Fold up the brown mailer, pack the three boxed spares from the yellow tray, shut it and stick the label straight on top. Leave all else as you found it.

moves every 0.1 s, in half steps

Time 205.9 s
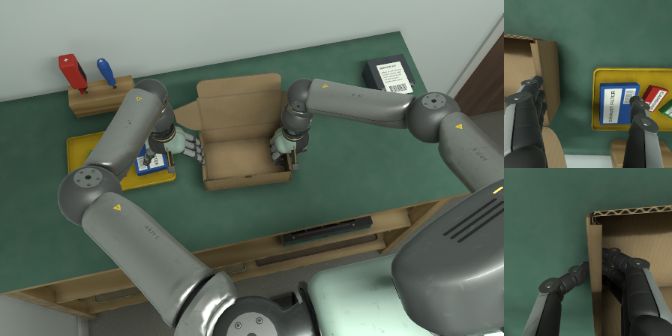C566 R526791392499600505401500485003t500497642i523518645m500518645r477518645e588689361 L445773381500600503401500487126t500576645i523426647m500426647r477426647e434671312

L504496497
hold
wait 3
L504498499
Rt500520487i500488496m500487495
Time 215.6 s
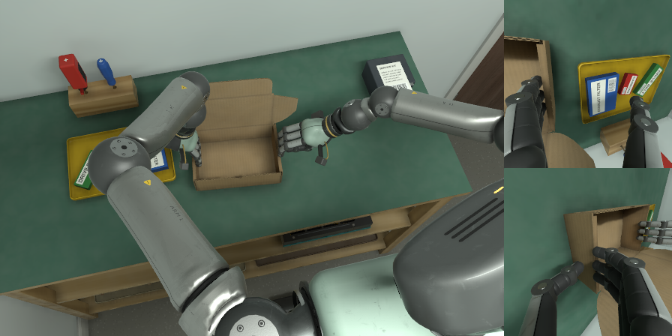C566 R524778391433574500426433492012t500484645i523516647m500514647r477514647e636700358 L444771382466594500406466490126t500576645i523426647m500426646r477426646e445667323

R500496498 L502492498501500496500t500494500i500501500m500501500r500501500
R498492498i500495498 L504484499505502491500i500501500
R493490497i500495498 L506482501506502489500i500500499
R491490495i500500501 L506486499506502487500t500496502i500503501m500505501r500504501
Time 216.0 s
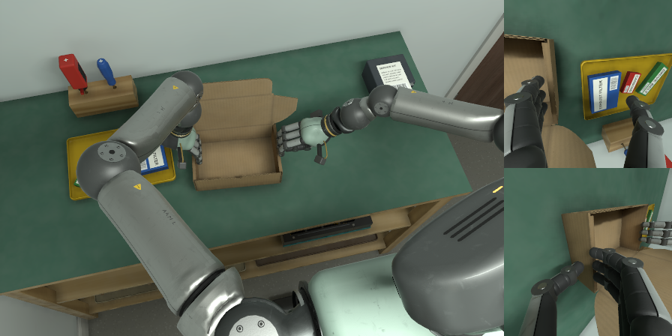C566 R523777391433574500426433492012t500484645i523511645m500514647r477514647e636700359 L445769383472596503404473490126t500570645i523427647m500427647r477427647e442665321

R491496497i500502501 L506490499504500485500t500486504i500509503m500510503r500509503
R491500497i500503501 L506494499504500483500t500499499i500503500m500502500r500503500
L504498499503500481500t500499498i500504499m500503499r500503499
L504502497503500479500t500499497i500504498m500504498r500505498
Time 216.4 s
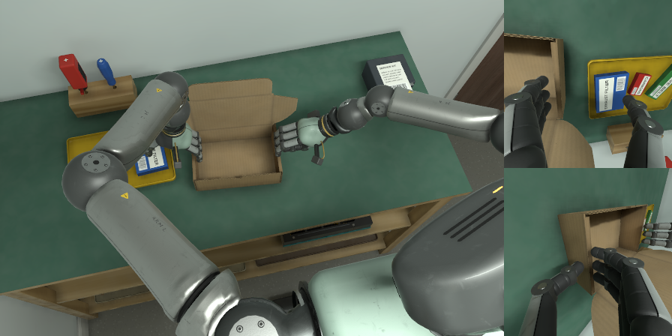C566 R522777391433574500426433492012t500484645i523514646m500514647r477514647e634700359 L446768383485599505401486490114t500565646i523434647m500433647r477433647e437665316

L504504497503500479500t500493499i500508499m500508499r500508499
L502506498503500479500t500492499i500509499m500509499r500510499
L504504499503500479500t500493500i500510500m500510500r500510500
L504504497503500481500t500494500i500510500m500511500r500510500
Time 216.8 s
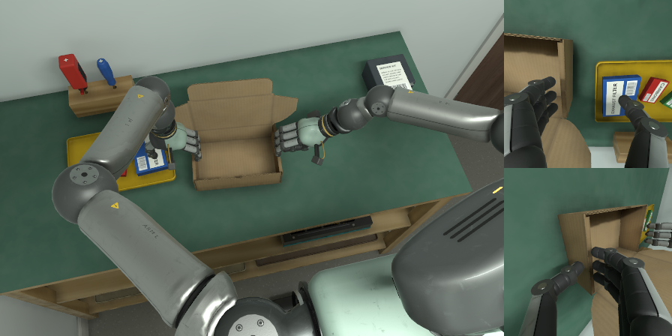C566 R522777391433574500426433492012t500484645i523514646m500514647r477514647e634700359 L447770383501600507401502490094t500557645i523445647m500445646r477445646e433667312

L504504497503500481500t500495500i500505500m500506500r500506500
L502504498501500480500t500494500i500505500m500506500r500506500
L504504499503500479500t500493500i500507500m500507500r500507500
L506504499503500481500t500492499i500510500m500509500r500509500
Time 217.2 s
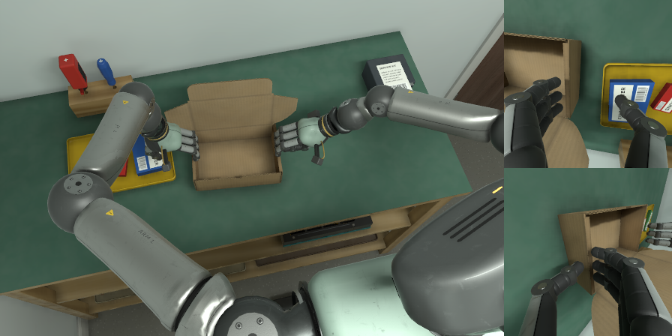C566 R522777391433574500426433492012t500484645i523514646m500514647r477514647e634700359 L447771383514599508402515490082t500552645i523451647m500452646r477452646e431669309

L508502497503500481500t500491499i500511500m500511500r500511500
L508500499501500482500t500492500i500511500m500511500r500511500
L508502499501500482500t500492500i500511500m500512500r500512500
L508502499503500481500t500492500i500506500m500505500r500505500
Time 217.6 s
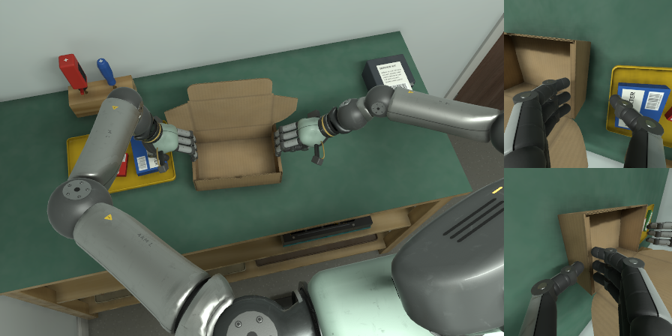C566 R522777391433574500426433492012t500484645i523514646m500514647r477514647e634700359 L449772383528595509405529490060t500543645i523464647m500465646r477465646e430672307

L506502497503500481500t500491500i500505500m500505500r500505500
L506502497503500479500t500490500i500506500m500506500r500505500
L508502499501500482500t500489500i500509500m500509500r500509500
L508502499502500484500t500488500i500511500m500510500r500510500
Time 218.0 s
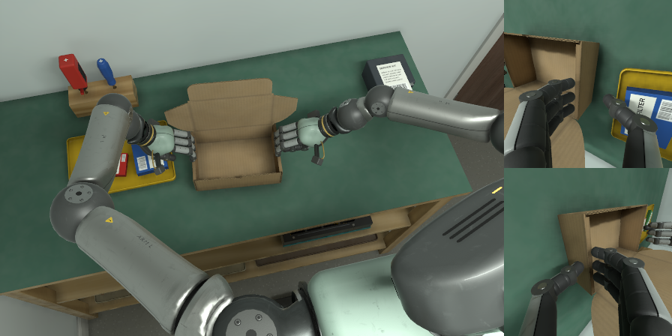C566 R522777391433574500426433492012t500484645i523514646m500514647r477514647e634700359 L451773383544589511411544491039t500531645i523473647m500474647r477474647e430675306

L510500498502500484500t500488500i500511500m500511500r500511500
L510500497501500482500t500488500i500511500m500511500r500511500
L510500498504500483500t500490500i500505500m500505500r500505500
L508498499504500485500t500495500i500504500m500504500r500504500
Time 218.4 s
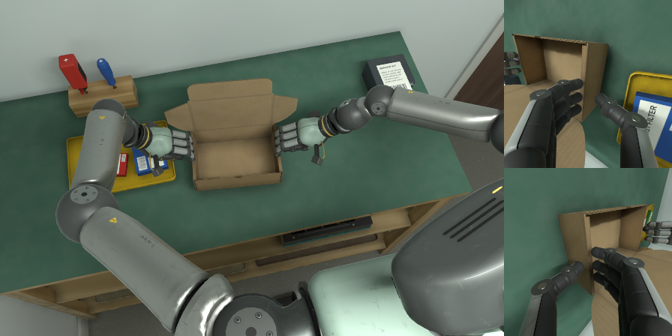C566 R522777391433574500426433492012t500484645i523514646m500514647r477514647e634700359 L452774383555583512417556492017t500519645i523484647m500484647r477484647e431678307

L508498499502500484500t500498499
L508502497502500484500t500492497i500506499m500506499r500506499
L508506497502500486500t500499500i500501500m500501500r500501500
L508510497502500488500t500494498i500503499m500503499r500503499
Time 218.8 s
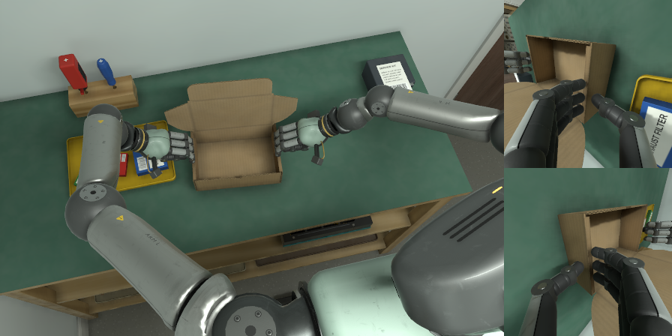C566 R522777391433574500426433492012t500484645i523514646m500514647r477514647e634700359 L453774384563576513424564492009t500514644i523487646m500488646r477487646e433681309

L508506497t500501501i500499500m500498500r500499500
hold
hold
L502498498
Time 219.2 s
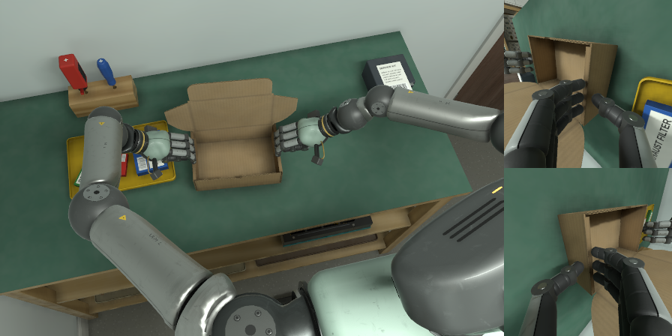C566 R522777391433574500426433492012t500484645i523514646m500514647r477514647e634700359 L454775383566574513426567493011t500515644i523487646m500486646r477487646e434683309

hold
hold
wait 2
L503496495
hold
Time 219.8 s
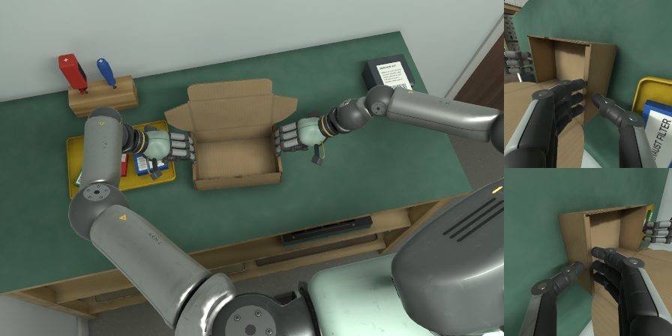C566 R522777391433574500426433492012t500484645i523514646m500514647r477514647e634700359 L454775383565574513426567493011t500515644i523487646m500486646r477487646e434683309

L503496495
hold
L504498497
hold
L504500497
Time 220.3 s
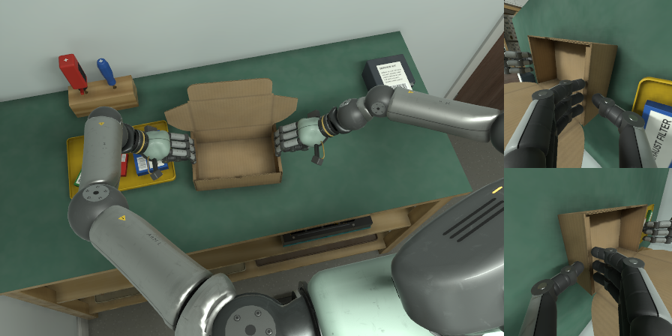C566 R522777391433574500426433492012t500484645i523514646m500514647r477514647e634700359 L454775383565574513426567493011t500515644i523487646m500486646r477487646e434683309

L504506497
L504512497
L503516495
L503520495
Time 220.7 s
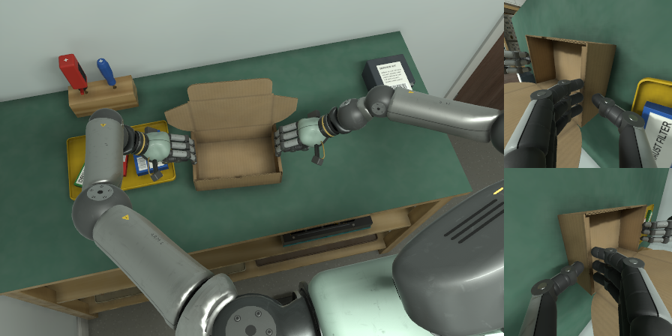C566 R522777390433574500426433492012t500484645i523514646m500514647r477514647e634700359 L454777383566574514426567493012t500515644i523484647m500485646r477485646e435684310

L503526495498500500500m500501500
L503528495
L505526495i500505500m500503500e507508505
Re499496504 Lm500505500r500506500e504506501
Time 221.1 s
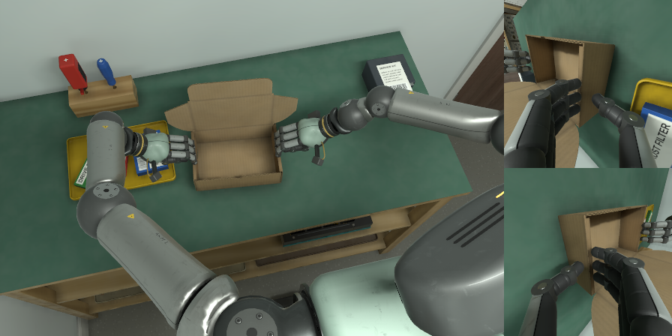C566 R522777390433574500426433492012t500484645i523514646m500514647r477514647e634700359 L453778383567573514427568493015t500515645i523481647m500482647r477481647e436684311

Li500508499m500506499r500507500
Li500509499m500507499r500508500
R500498502500502500500 Li500510498m500508498r500509499
Li500511498m500508498
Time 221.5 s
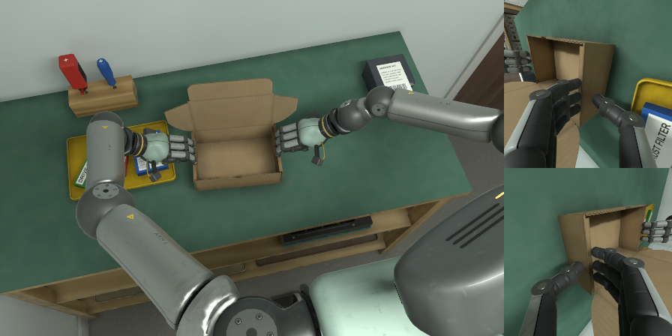C566 R522777390433574500426433493012t500484645i523514646m500514647r477514647e634699359 L454778384567573514428569493014t500515645i523482648m500483647r477483648e436684311

Lm500508498r500509498
Li500511497m500508498r500509498
Li500511497m500508498r500510498
R503478495501500496500t500496500i500504500m500504500r500504500 L501508494497500507500t500505500i500507497m500504498r500505498
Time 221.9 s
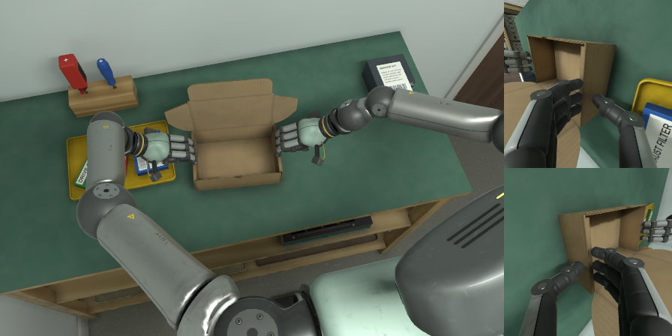C566 R522777390433574500426433493012t500484645i523514646m500514647r477514647e634699359 L454777384567573514427568493013t500515645i523484647m500485647r477484647e436684311

R508440489502500490500t500493500i500507500m500507500r500507500 L495476491498498510500t500508500i500503498m500500498r500501498
R517416479503498481500 L476460488496498517500t500511501i500497499m500494499r500495499
R529416465504498473500 L451464483498500527500t500512500i500488500m500487500r500487500
R547426462506498473500e505434519 L440478479497502533500t500512500i500483501m500484501r500484501
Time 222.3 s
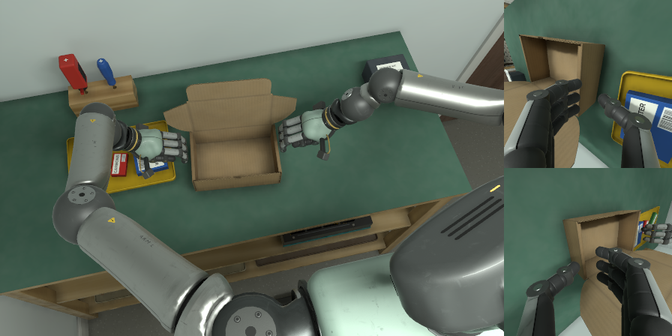C566 R525762387443582502418443491024t500478645i523520646m500520647r477521647e637690363 L448772382558580513420559491027t500525645i523482646m500480646r477481646e430677306

R566448470504494475500t500496500i500504500m500504500r500504500 L442484479495502535500t500512500i500483501m500484501r500484501
R582468479503490479500t500494500i500505500m500505500r500505500 L453482483493500535500t500512500i500485501m500486501r500486501
R593484486501486482500t500495500 L463480485493500535500t500513500i500486500m500487500r500487500
R599490487502484484500 L472476486491502534500t500513500i500487500m500488500r500488500
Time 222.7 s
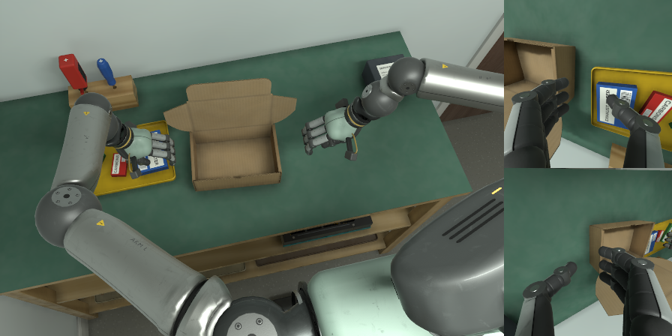C566 R545754382458591501411459482034t500473645i523525647m500525647r477525647e644680363 L434769377532594509406533490062t500540645i523461647m500461647r477461647e427670303

R601492485504484483500 L478472485491502534500t500513500i500488500m500488500r500488500
R599490485504486483500 L485468484491500534500t500513500i500488500m500488500r500488500
R595490483502486484500e544472483 L492472477490500530500t500512500i500488500m500488500r500488500
R599490485502486484500e547470479 L501476469492500526500t500512500i500488500m500489500r500488500
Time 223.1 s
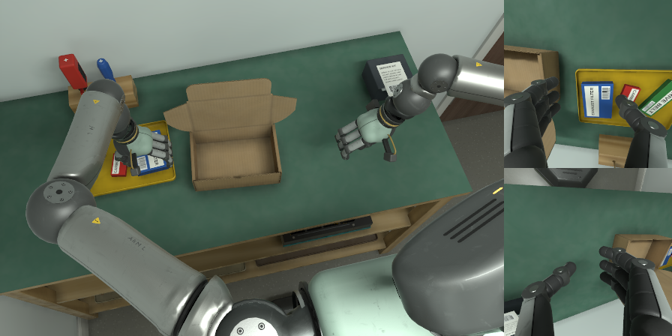C566 R566752378469595499409470471036t500472645i523526647m500526647r477526647e656674359 L431763373509600502401509489090t500554645i523446647m500446647r477446647e427663303

R597490485502486486500 L514480457495498519500t500514500i500489500m500489500r500488500
R597490485504484483500e545466475 L526482443496496515500t500512500i500489500m500489500r500489500
R597492485504486483500e537458478 L538488429497494509500t500512499i500489499m500489499r500489499e478488459
R597490487504486483500e540450474 L546490420498494502500t500512499i500489499m500489499r500489499
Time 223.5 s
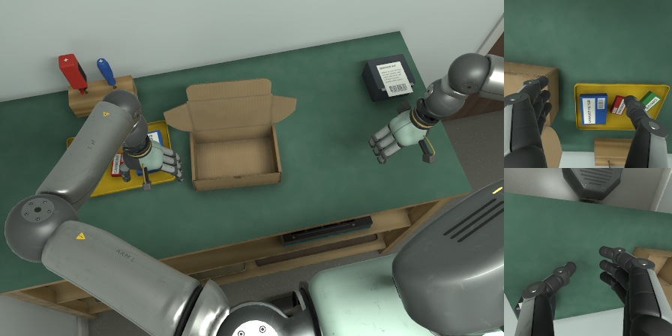C566 R588750376481598499410482461036t500472645i523526647m500526647r477526647e667666352 L437760360500600500401500485118t500569645i523432647m500432647r477432647e422659295

R597490485502486484500e536452470 L552492417500494500500t500508500
R597490485502486484500e536458468 L554494415498494498500i500496500
R599490487504486483500e535456464 L556492415498492498500t500502500
R597492485504486483500e535466462 L554494417500492500500
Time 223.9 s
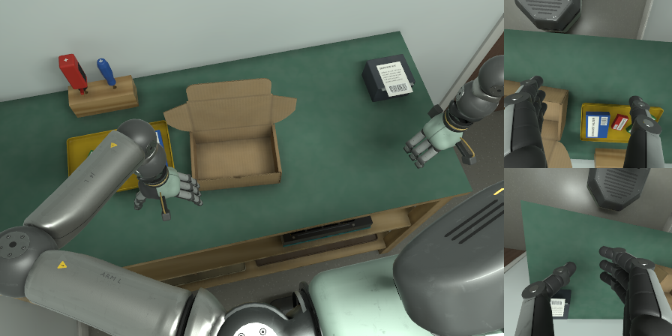C566 R610748373492600499413493451036t500472645i523526647m500526647r477526647e677656344 L448759342500600500402500480126t500575645i523426646m500426646r477426646e417659283

R597490485504486483500e532484461 L553494413500494500500
R573492489502490488500 L540494433498496498500
R535496493501494494500 L519496469
hold
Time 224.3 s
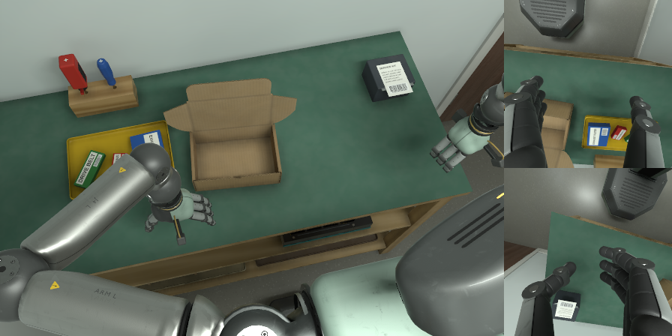C566 R622747370499600500416500445036t500472645i523526647m500526647r477526647e683655336 L455758331500600500403500477126t500576645i523426646m500426646r477426646e415660276

L500500502500500500500
L500500500
hold
hold
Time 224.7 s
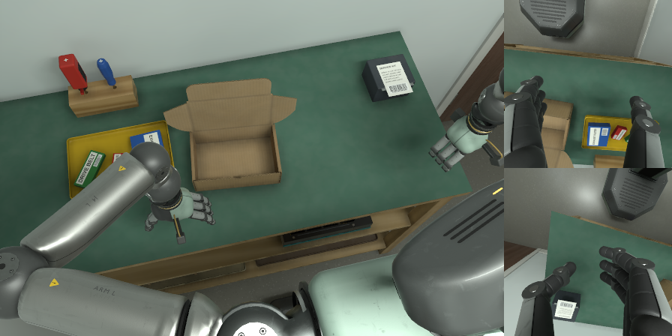C566 R622747371500600500416500445036t500472645i523526647m500526647r477526647e683655337 L455758331500600500403500477126t500576645i523426646m500426646r477426646e415660276

hold
L500500498
L498500498
hold
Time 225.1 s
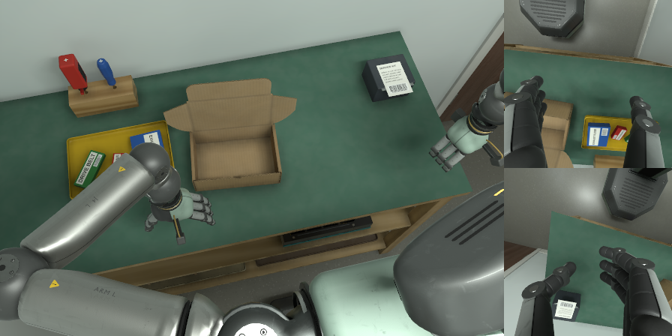C566 R622747371500600500416500445036t500472645i523526647m500526647r477526647e683655337 L455758331500600500403500477126t500576645i523426646m500426646r477426646e415660276

hold
hold
B501503499
B504513496
B507527493
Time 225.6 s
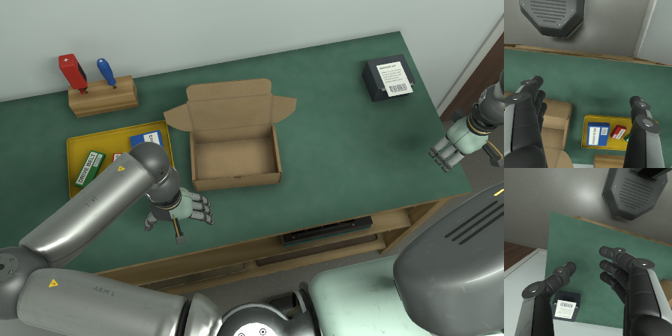C566 R621747371499600500416499446036t500472645i523526647m500526647r477526647e681655336 L454757332499600500402499478126t500576645i523426646m500426646r477426646e413660276

B511539490
B514549487
B516555485
B516558485
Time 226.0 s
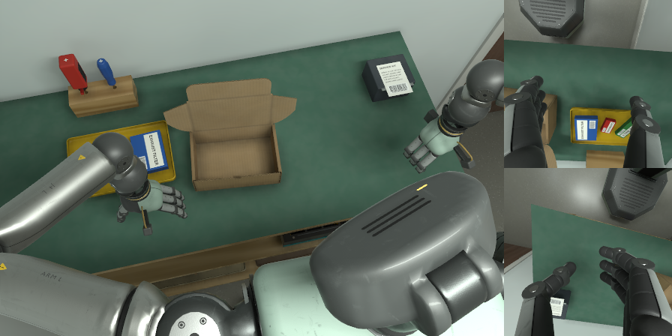C566 R603747370500600500414500449036t500472645i523526647m500526647r477526647e663655334 L435758337500600500402500482126t500576645i523426646m500426646r477426646e393660283

B516556485
B514550486
B511540488
B508530492
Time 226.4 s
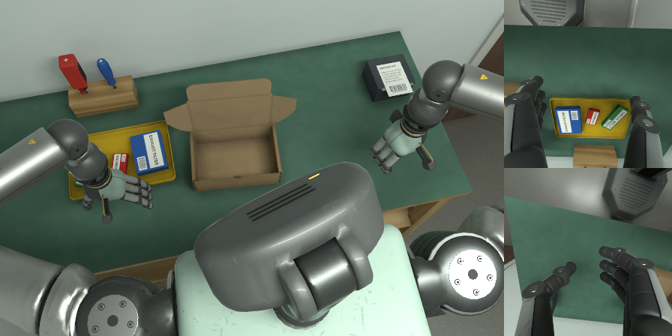C566 R584747369500600500412500452036t500472645i523526647m500526647r477526647e643655330 L415758343500600500401500486126t500576645i523426646m500426646r477426646e372660291

B505517496
hold
hold
hold
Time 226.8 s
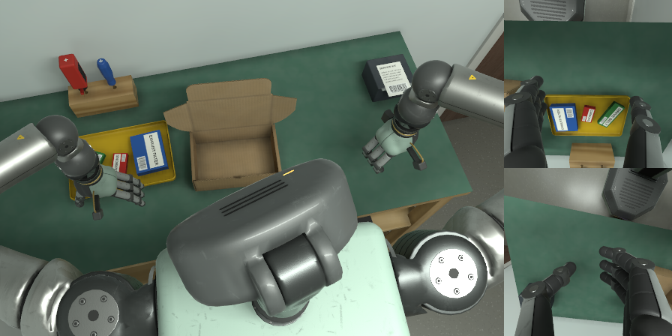C566 R582747369500600500412500453036t500472645i523526647m500526647r477526647e640655329 L412758345500600500401500487126t500576645i523426646m500426646r477426646e367660293

hold
L494502499
hold
hold
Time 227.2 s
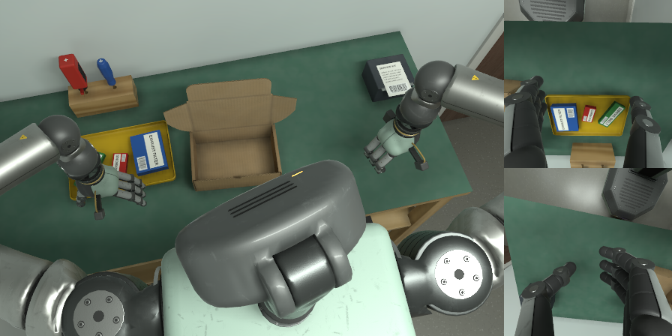C566 R582747369500600500412500453036t500472645i523526647m500526647r477526647e639655330 L412758345500600500401500486126t500576645i523426646m500426646r477426646e368660293

hold
hold
L507504517500516500500
L510510537500532500500
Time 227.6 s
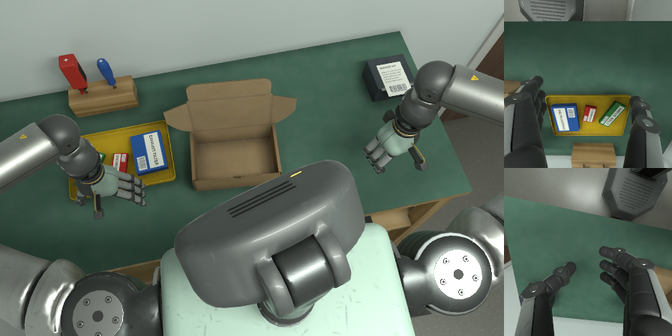C566 R582747369500600500412500453036t500472645i523526647m500526647r477526647e639655330 L412758345500600500401500488126t500576645i523426646m500426646r477426646e368660295

L513512545500538500500
L513512543500536500500
L513512543502538500500
L512512541502538500500
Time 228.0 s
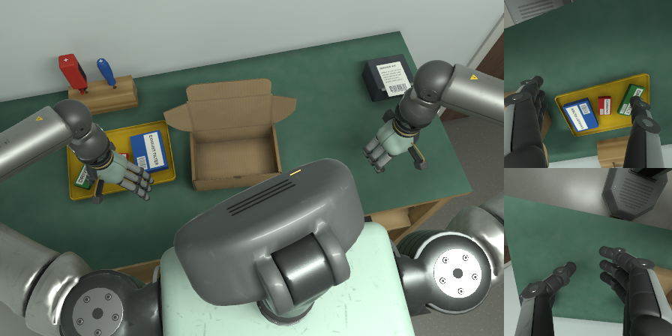C566 R582747369500600500412500453036t500472645i523526647m500526647r477526647e639655330 L415761356500600499402500520126t500576645i523426646m500426646r477426646e372661304

L512512541500538500500
L512512541500536498500
L513512543502538498500e529496542
L511512543502538500500
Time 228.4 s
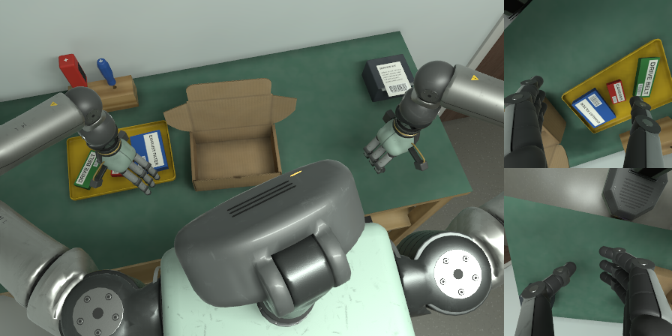C566 R582747369500600500412500453036t500472645i523526647m500526647r477526647e639655329 L417764366501600499412501547126t500576645i523426646m500426646r477426646e377661313

L511510543502536500500
L512512541500536500500
L512512541500536500500
L513512543502538500500
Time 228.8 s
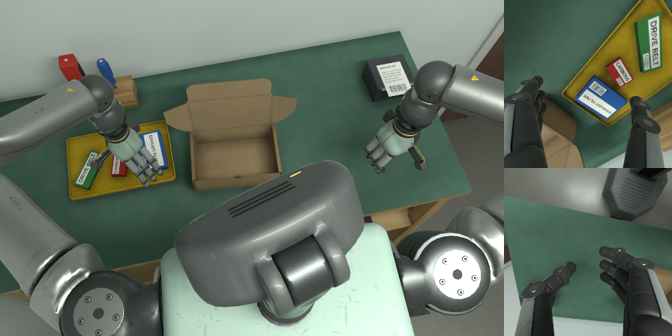C566 R582747369500600500412500453036t500472645i523526647m500526647r477526647e639655329 L420767376500600498428501570126t500576645i523426646m500426646r477426646e384661322

L510512541502538500500
L510512541502536500500
L513512543502536500500
L511512543500538500500
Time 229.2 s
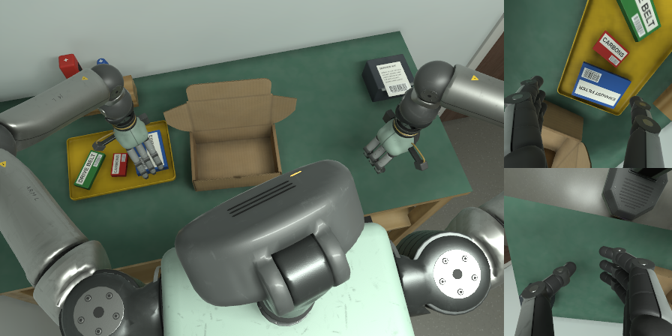C566 R582747369500600500412500453036t500472645i523526647m500526647r477526647e639655329 L422770386500600499450501587126t500576645i523426646m500426646r477426646e391662329

L510512541500538500500
L512510539502534500500
L508506523502522500500
hold
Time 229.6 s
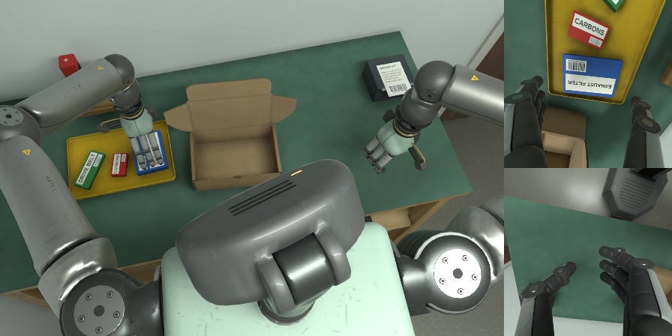C566 R582747369500600500412500453036t500472645i523526647m500526647r477526647e640655329 L425772394500600498473502596126t500576645i523426646m500426646r477426646e398663336

hold
hold
hold
hold
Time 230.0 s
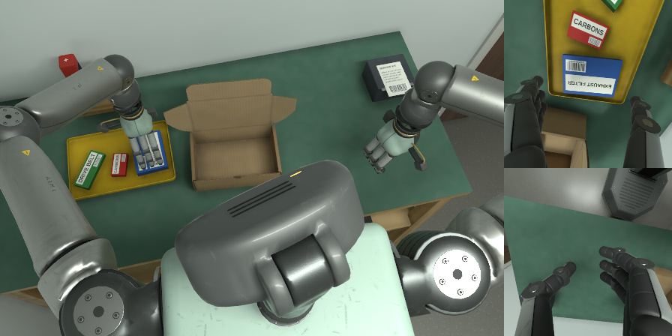C566 R582747369500600500412500453036t500472645i523526647m500526647r477526647e640655329 L425772394500600499473501596126t500576645i523426646m500426646r477426646e398663335

L498500500
L496500501
hold
hold
